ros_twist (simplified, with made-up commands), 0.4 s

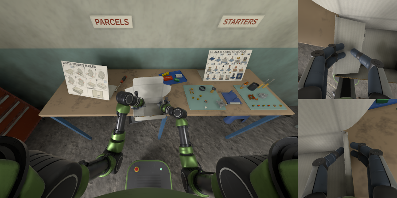R 602 -119 890, 83 6 -56, 7 -100 0, 13, tips 0 -15 145, 12 15 146, -12 15 146. L 524 84 938, 32 10 -94, 11 -99 -6, 13, tips 0 17 144, 12 -16 146, -12 -11 144. Base. Head 0 53. Camera 106 0 1590, 61 0 -80, 0 -100 0

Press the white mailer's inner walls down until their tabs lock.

right_twist: {linear: {x: 0.000, y: 0.000, z: 0.000}, angular: {x: 0.00, y: 0.00, z: 0.00}}
right_gripper: {position: 0.000}
right_thumb: {thumb_x: 0.000, thumb_y: 0.025, thumb_z: -0.005}
right_index: {index_x: 0.000, index_y: -0.020, index_z: -0.003}
right_middle: {middle_x: 0.000, middle_y: -0.016, middle_z: -0.003}
left_twist: {linear: {x: -0.003, y: 0.010, z: 0.003}, angular: {x: 0.21, y: -0.03, z: 0.07}}
left_gripper: {position: 0.045}
left_thumb: {thumb_x: 0.000, thumb_y: 0.019, thumb_z: 0.000}
left_index: {index_x: 0.000, index_y: -0.018, index_z: 0.001}
left_middle: {middle_x: 0.000, middle_y: -0.040, middle_z: 0.000}
cmd_vel: {linear: {x: 0.000, y: 0.000}, angular: {z: 0.000}}
head: {pan: 0.00, tilt: 0.00}
